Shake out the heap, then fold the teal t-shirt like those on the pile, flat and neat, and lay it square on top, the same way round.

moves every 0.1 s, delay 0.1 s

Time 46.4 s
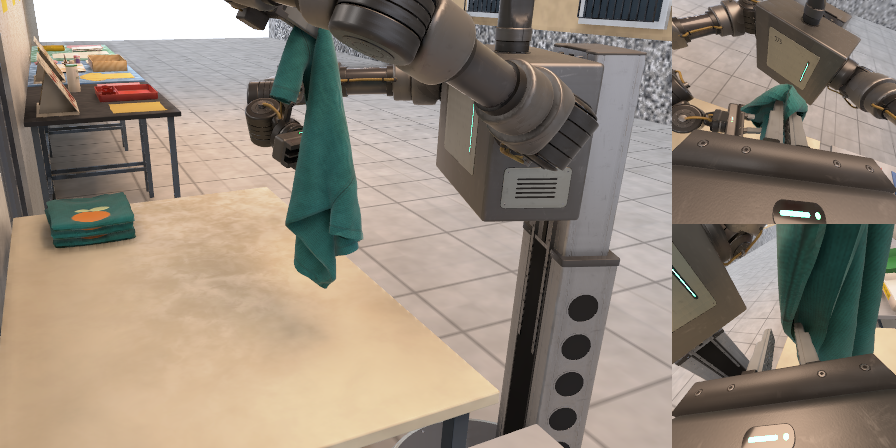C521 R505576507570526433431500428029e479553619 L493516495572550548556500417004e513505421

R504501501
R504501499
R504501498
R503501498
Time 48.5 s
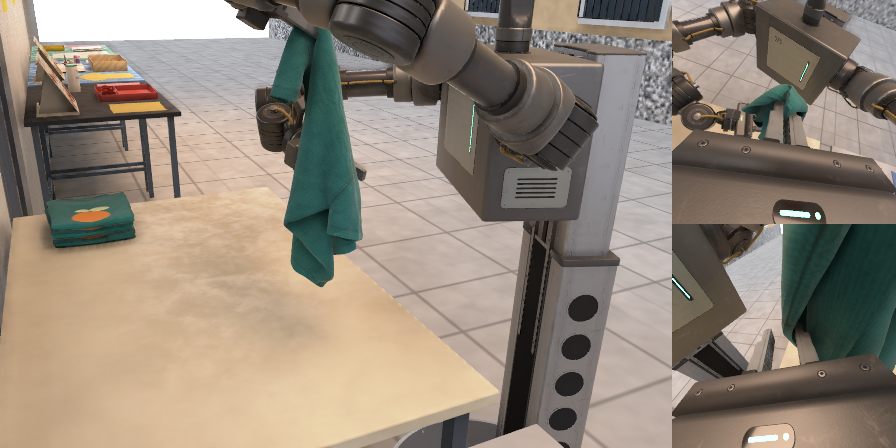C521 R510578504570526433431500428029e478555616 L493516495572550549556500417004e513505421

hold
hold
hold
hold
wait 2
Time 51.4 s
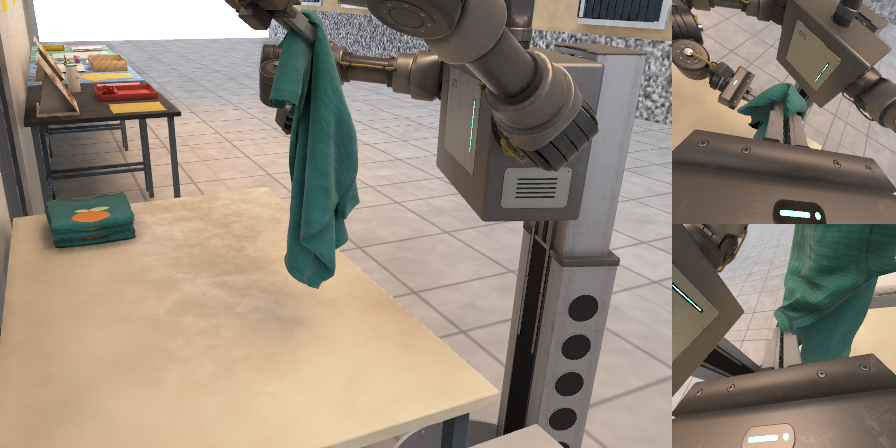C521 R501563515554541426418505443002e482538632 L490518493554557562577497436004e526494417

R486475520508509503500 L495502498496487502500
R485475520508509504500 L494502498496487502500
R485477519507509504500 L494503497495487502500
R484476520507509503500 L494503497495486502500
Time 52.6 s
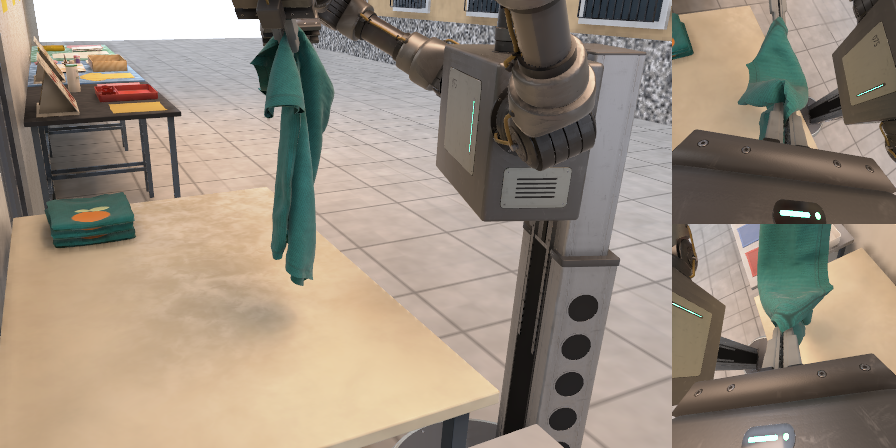C521 R482533540517569430402504480002e499504645 L482522489511572568599497488004e547477418

R485475521507509504500 L494502495495487503500e513496498
R486477520507509503500 L494502496496488502500e510498497
R491486513505506502500 L496502497497492501500e507498499
L499501499
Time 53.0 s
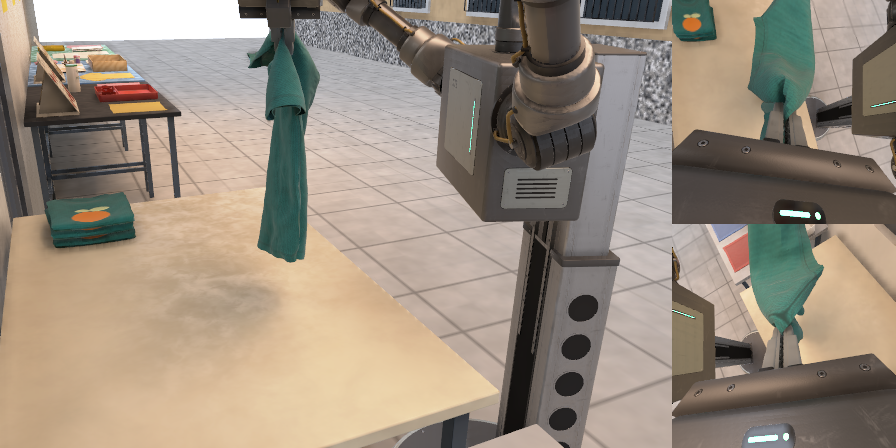C521 R476524548505576435400500492002e506495645 L480523488497576565600499505004e551476417

R499500500
hold
hold
hold
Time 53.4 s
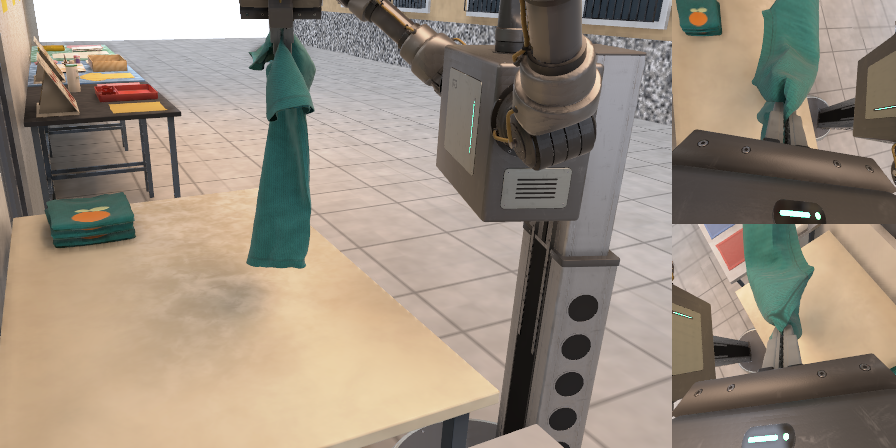C521 R476523549505577436400500493002e506494644 L480523487496577564600500507004e551476418

L501499500500499501500
hold
hold
hold
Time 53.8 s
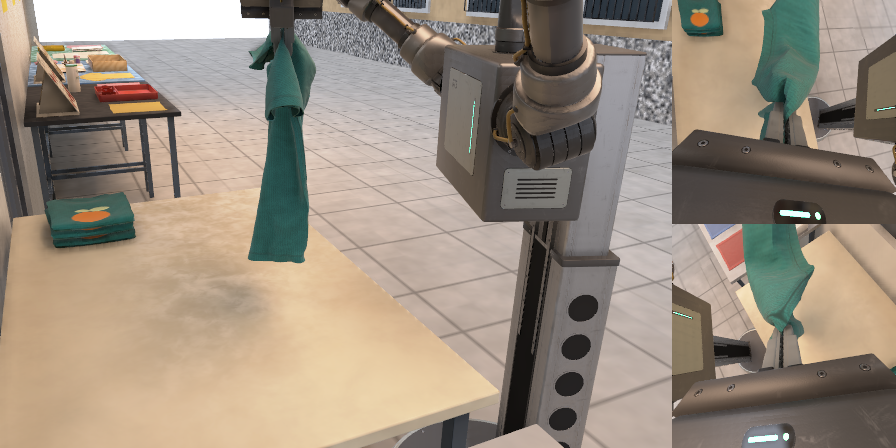C521 R476523549505577436400500493002e506495644 L480523487495577564600500507004e552476417

hold
hold
L500500500
hold
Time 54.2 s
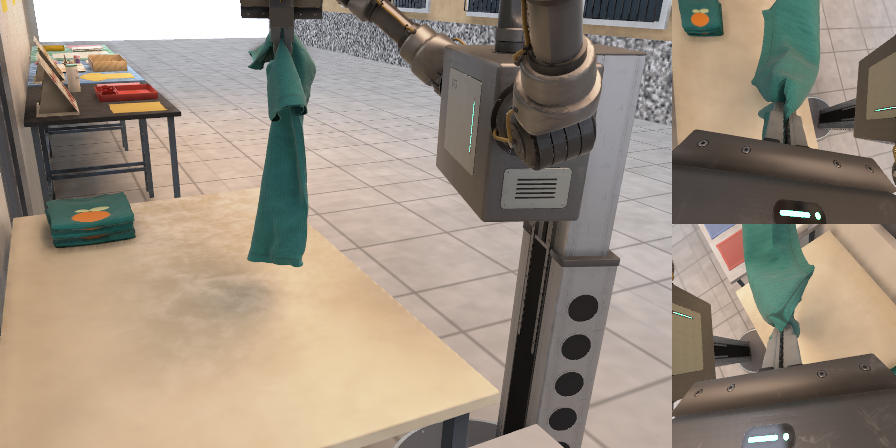C521 R476523549505576436400500493002e506495644 L480523487495577564600500507004e552476417

hold
hold
hold
hold
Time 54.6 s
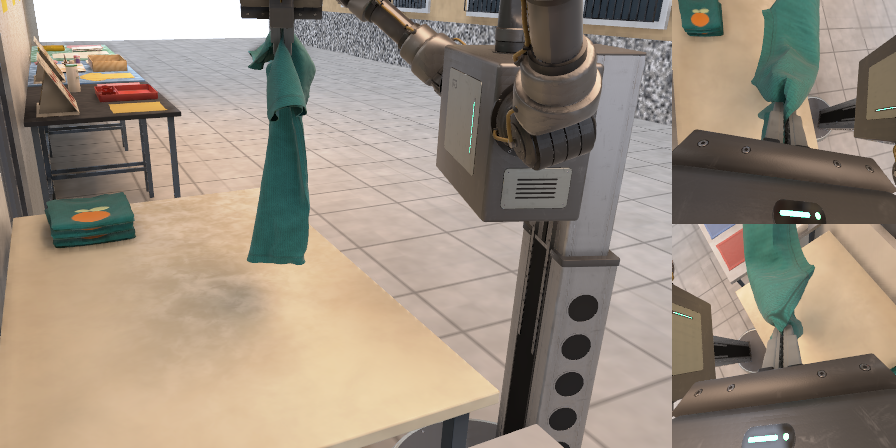C521 R476523549505576436400500493002e506495644 L480523487495577564600500507004e552476417

hold
hold
hold
hold
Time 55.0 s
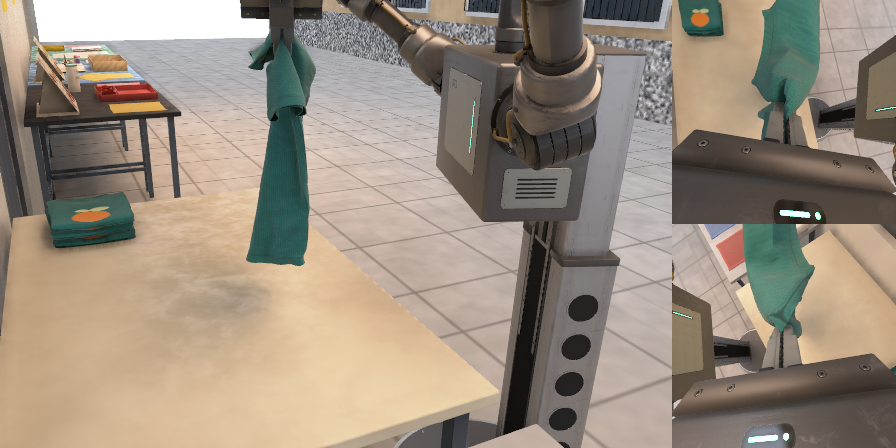C521 R476523549505576436400500493002e506495644 L480523487495577564600500507004e552476417

hold
hold
hold
hold
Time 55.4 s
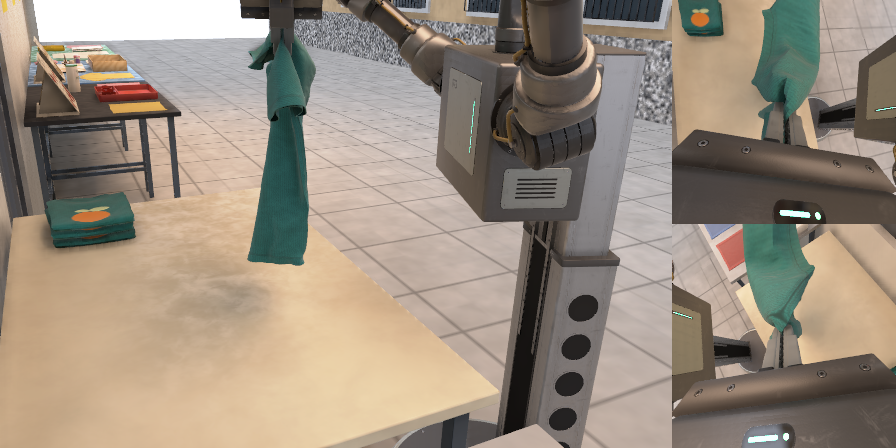C521 R476523549505576436400500493002e506495644 L480523487495577564600500507004e552476417

hold
hold
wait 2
R500500500501500500500
R500502501505500501500 L500501497496500499500
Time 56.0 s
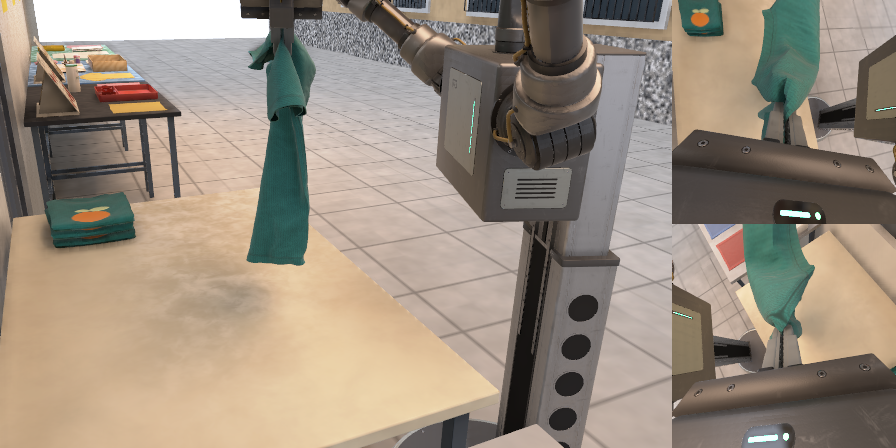C521 R476523549505577436400500493002e506494644 L480523487495577564600500507004e552476417

R500504502509500501500 L501503493491500499500e499491512
R500504503512501501500 L501505491488500499500e496492513
R500504503512501501500 L501505492488500499500e492497510
R500502501508500501500 L500503495492500500500e493499506
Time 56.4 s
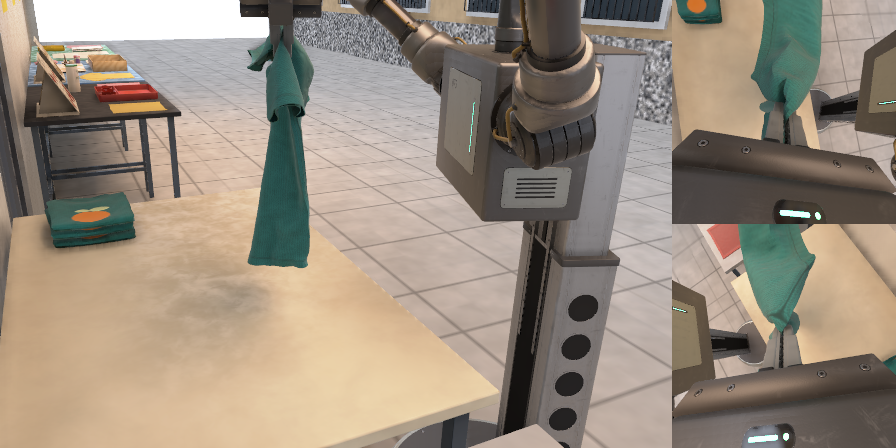C521 R476525550504584446400500493002e508487637 L480524485496584554600500507004e550474422

R500501500 L500501498e496500502
hold
hold
hold
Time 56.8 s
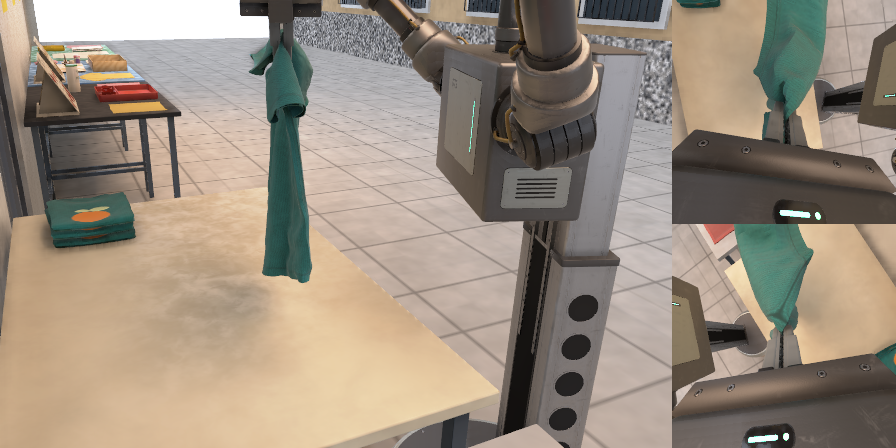C521 R475525550503587450400500493002e508486635 L480525484497586550600500507004e549474422

R522519501e500511518 L522519501500499500500
R540536502 L541535502
R536530503 L536529502
R515510502 L515509501
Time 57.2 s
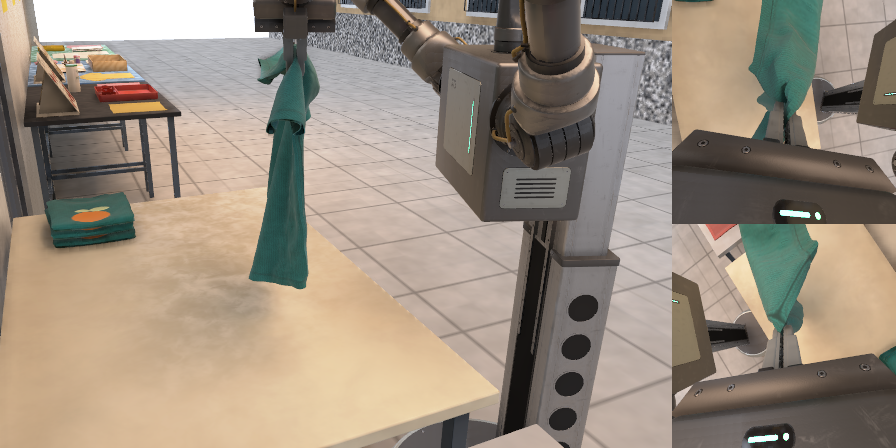C521 R485534550503587450400499493002e507492643 L490534485496586550600500508004e555478414

R491495500 L490495500
R475488499 L474488499
R468484498 L468484498
R469483498 L469483497
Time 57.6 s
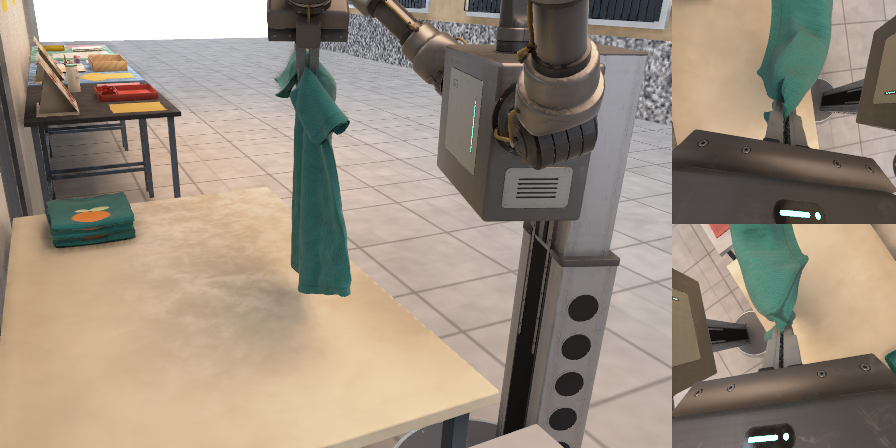C521 R481532550504587450400500493002e507489639 L486532484497587550600500507004e551476418

R472483498 L471482498e475501515
R476484498 L475484499e468511508
R485490499 L485491499500500500500e476511503
R503503500 L504503500
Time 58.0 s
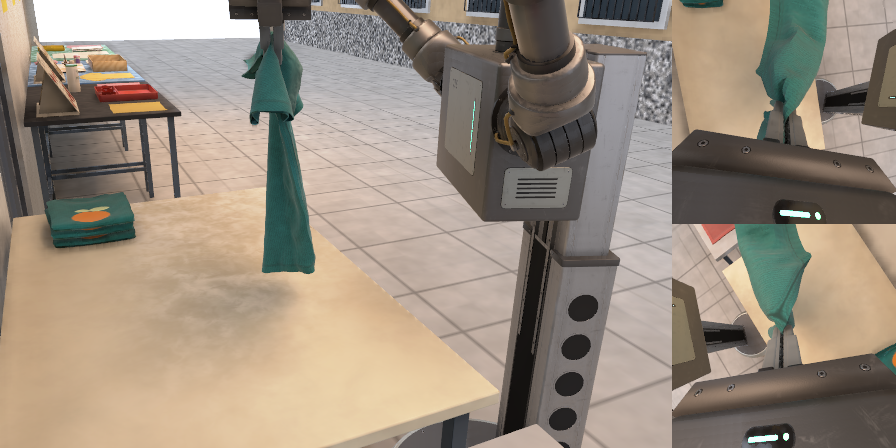C521 R470525549504587450400500493002e507485632 L475525484496586550600500507004e541478422

R536521502 L537520503
R561533504 L562532505
R550524504 L550524503
R520507502 L519507500
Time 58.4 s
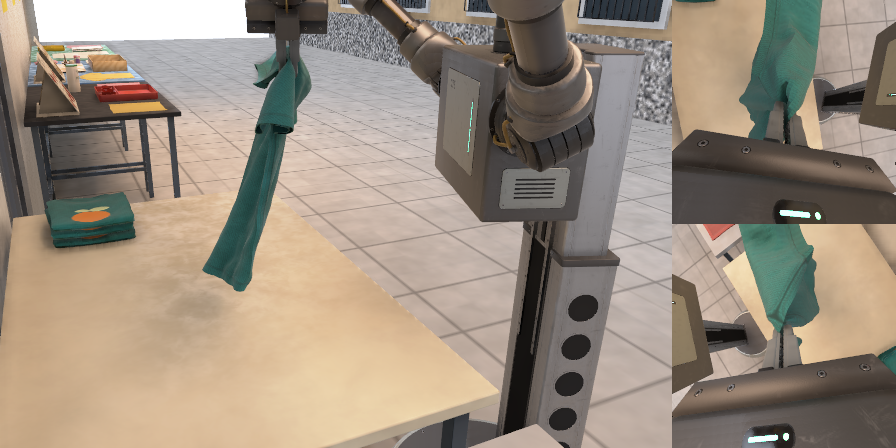C521 R484534550503587450400499493002e507492643 L489534485496587550600501507004e548485409

R480483499e504487488 L480483498
R457468498 L457468498
R465472498 L465473499
L487487500
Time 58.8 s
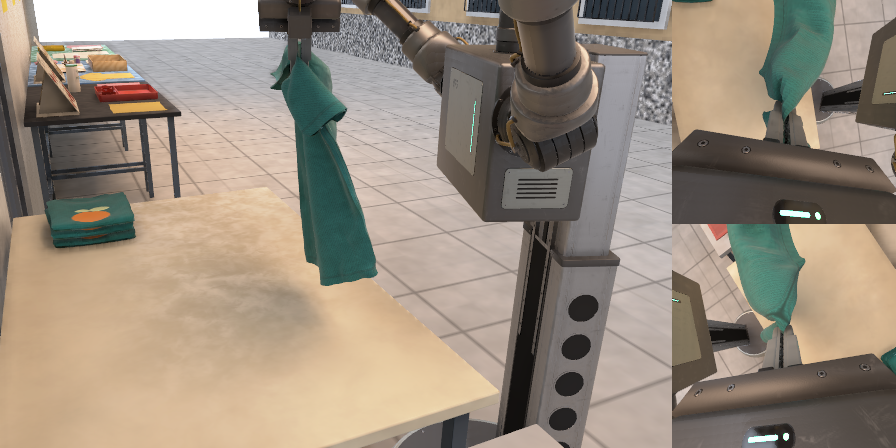C521 R477527550504587450400500493002e508486636 L481526484497586550600499507004e544479418

hold
hold
hold
hold
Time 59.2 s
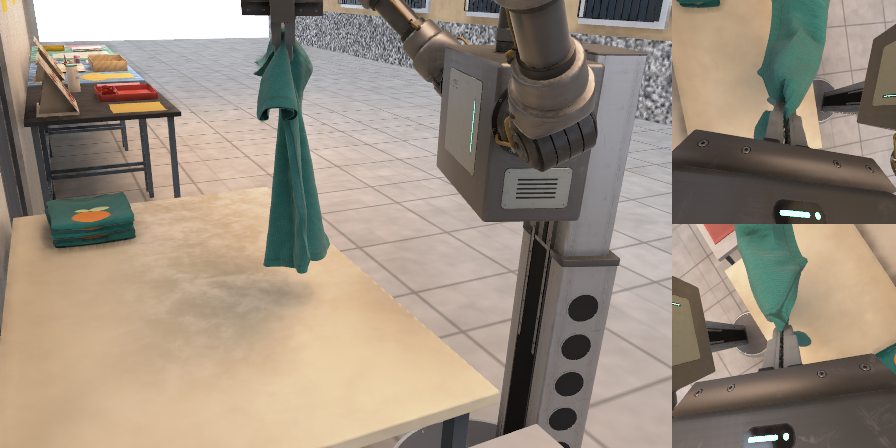C521 R476525550503587450400499493002e508486636 L481525484496587550600500507004e544479419

hold
hold
hold
R501499500
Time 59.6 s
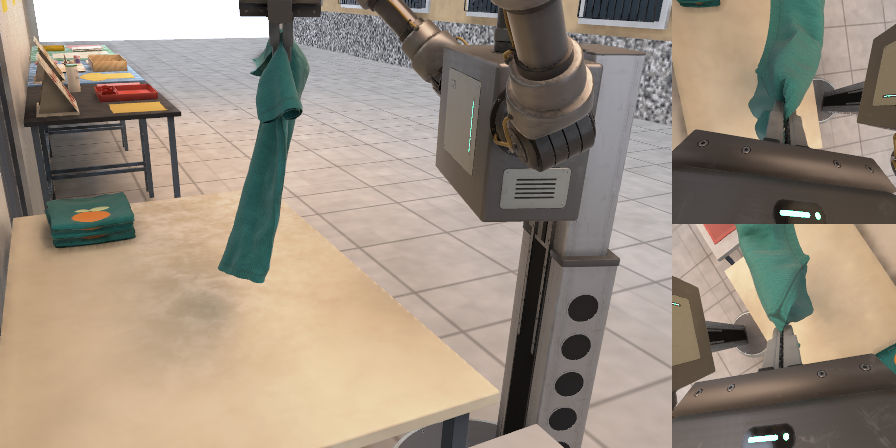C521 R475525550503587450400500493002e508486636 L480525484497587550600500507004e544479419

hold
L499500500
hold
R499500500 L499500500
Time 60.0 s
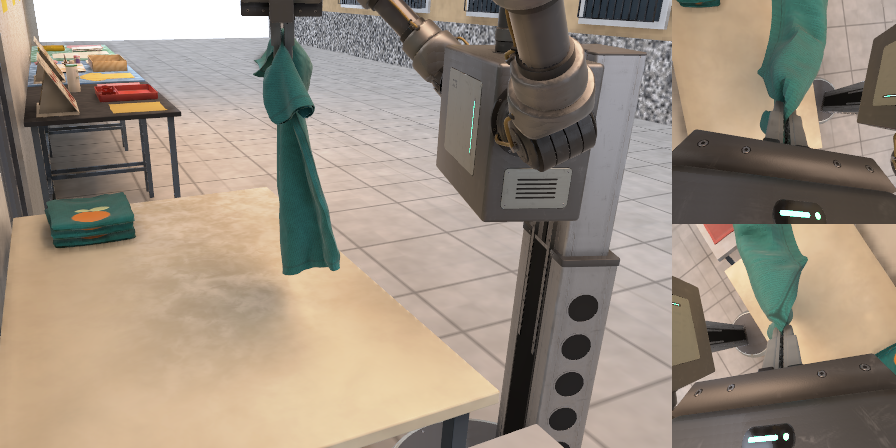C521 R475525550503587450400500493002e508486636 L480525484497587550600500507004e544479419

L499500500
hold
hold
hold
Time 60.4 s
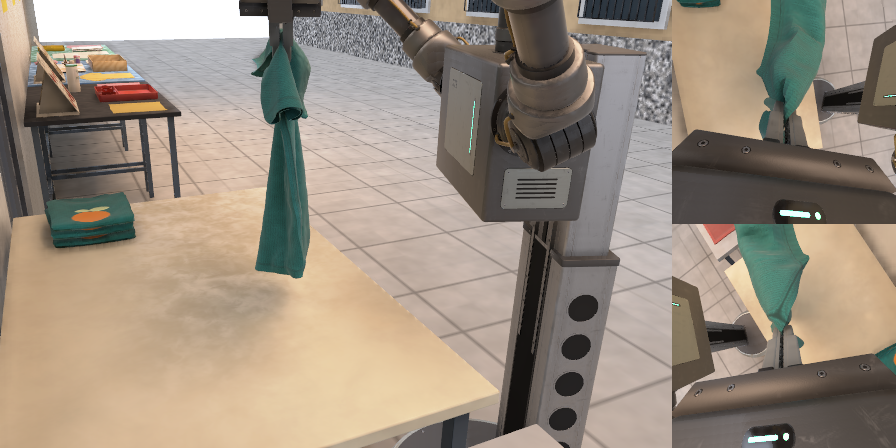C521 R475525550503587450400500493002e508486635 L480525484497587550600500507004e544479419

hold
hold
hold
hold
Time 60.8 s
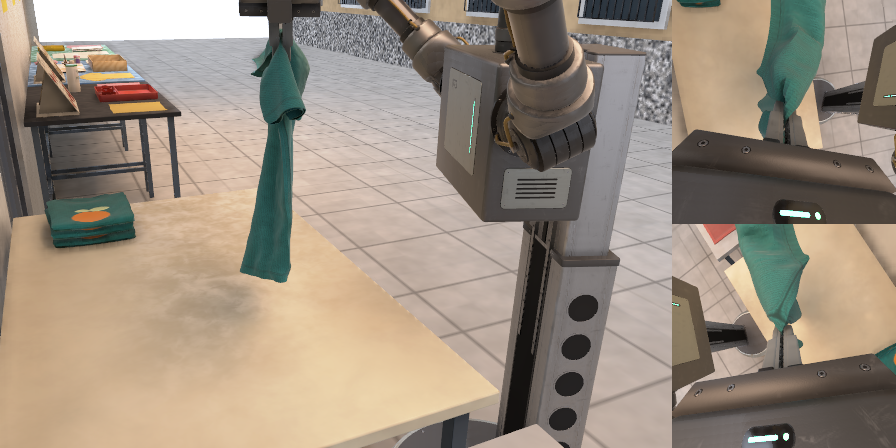C521 R475525550503587450400500493002e508486635 L480525484497587550600500507004e544479419

hold
hold
hold
hold
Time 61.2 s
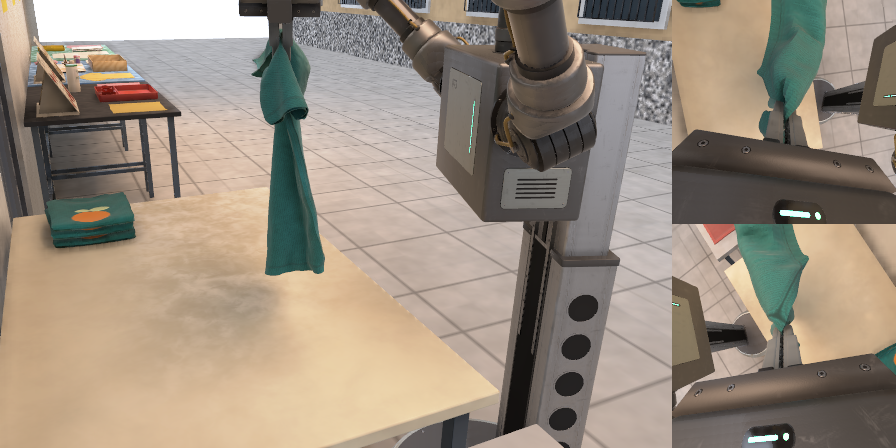C521 R475525550503587450400500493002e508486635 L480525484497587550600500507004e544479419

hold
hold
hold
hold
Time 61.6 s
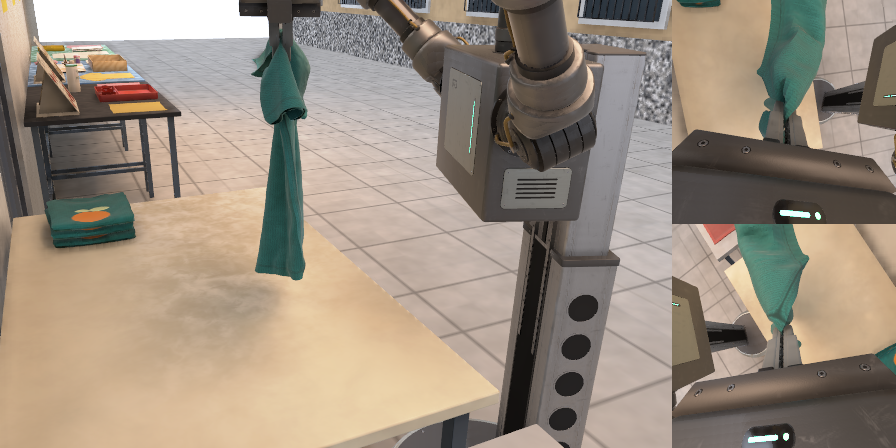C521 R475525550503587450400500493002e508486635 L480525484497587550600500507004e544479419

hold
hold
hold
hold
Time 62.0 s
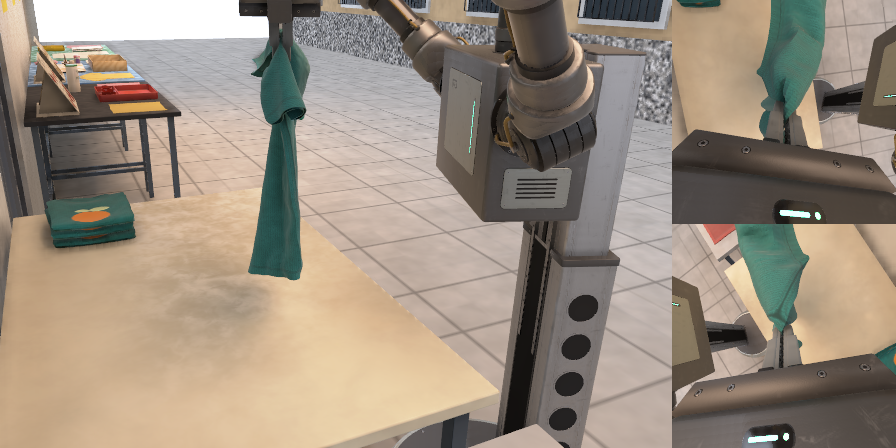C521 R475525550503587450400500493002e508486635 L480525484497587550600500507004e544479419

hold
hold
hold
hold
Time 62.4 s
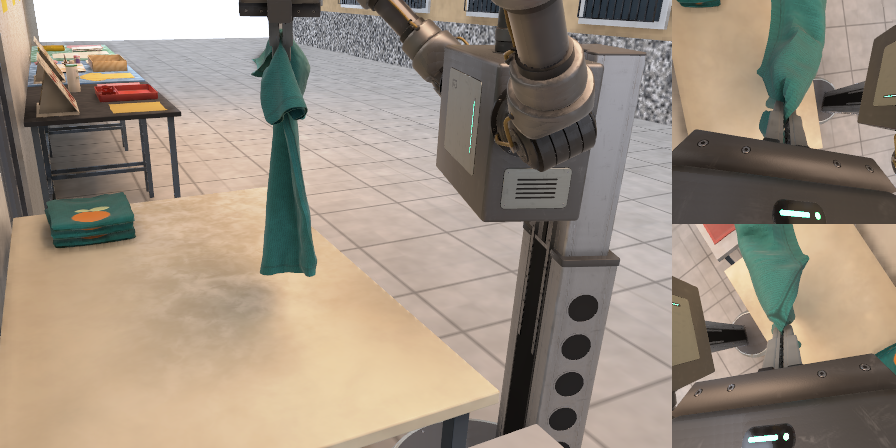C521 R475525550503587450400500493002e508486635 L480525484497587550600500507004e544479419

hold
hold
hold
hold
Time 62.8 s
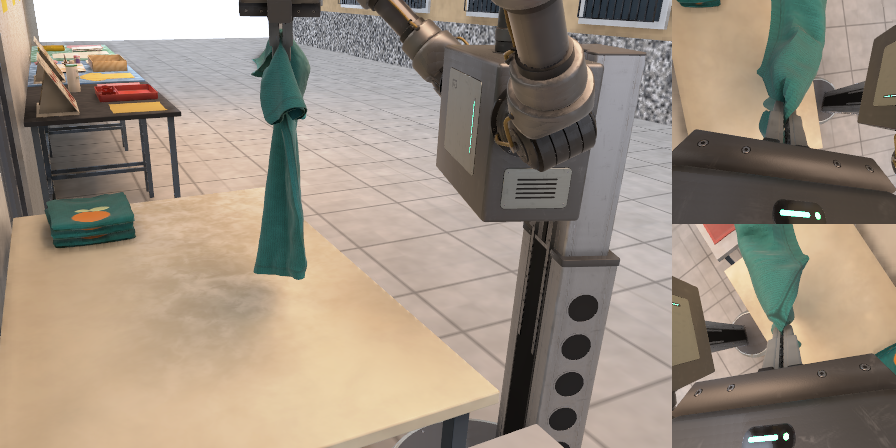C521 R475525550503587450400500493002e508486635 L480525484497587550600500507004e544479419

hold
hold
hold
hold
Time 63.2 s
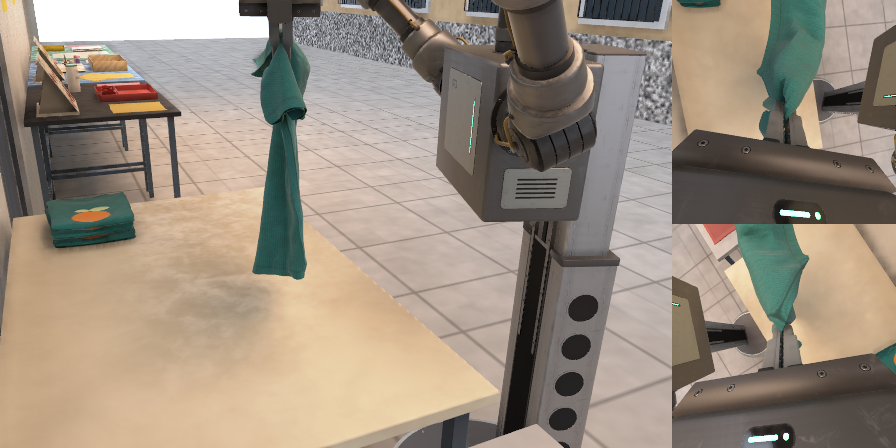C521 R475525550503587450400500493002e508486635 L480525484497587550600500507004e544479419

hold
hold
hold
hold
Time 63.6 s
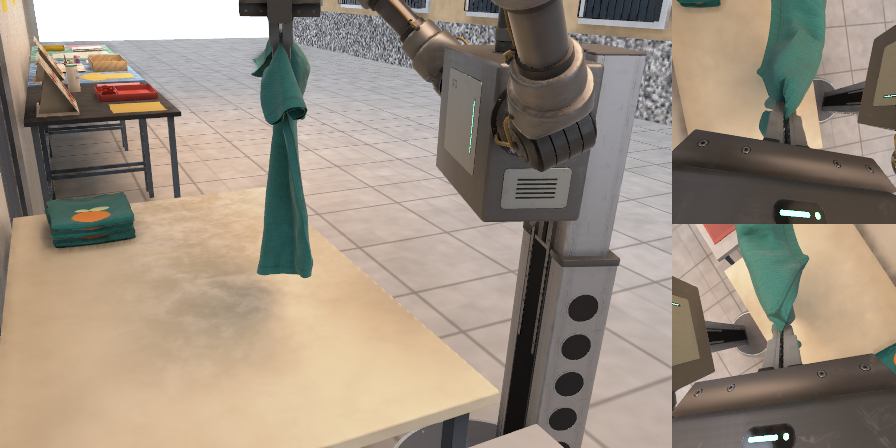C521 R475525550503587450400500493002e508486635 L480525484497587550600500507004e544479419

hold
hold
hold
hold
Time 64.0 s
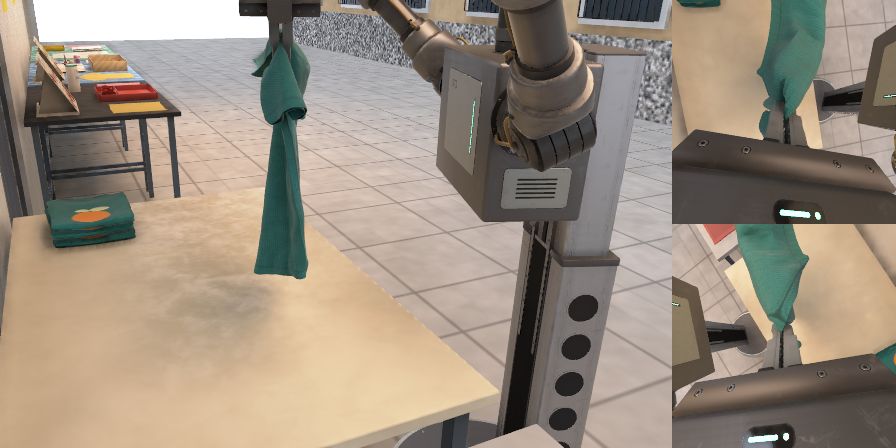C521 R475525550503587450400500493002e508486635 L480525484497587550600500507004e544479419

hold
hold
hold
hold
hold
